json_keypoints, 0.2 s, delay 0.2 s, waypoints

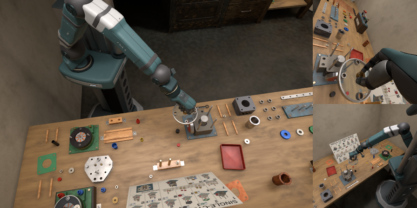R 195 597 254, 2 5 -100, 24 97 5, 7, tips 16 31 124, 16 61 126, 7 44 63. Base. Camera 607 585 1014, -47 -14 -87, -28 96 -1
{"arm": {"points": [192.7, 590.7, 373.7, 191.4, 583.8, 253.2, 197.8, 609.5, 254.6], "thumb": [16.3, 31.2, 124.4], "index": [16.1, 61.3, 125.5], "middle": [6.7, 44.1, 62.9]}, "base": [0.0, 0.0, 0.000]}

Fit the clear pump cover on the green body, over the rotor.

{"arm": {"points": [194.0, 589.3, 373.9, 193.3, 585.7, 253.6, 198.2, 605.1, 254.7], "thumb": [17.6, 49.9, 118.3], "index": [18.2, 43.5, 118.8], "middle": [6.7, 44.1, 62.8]}, "base": [-0.2, 0.0, -0.198]}
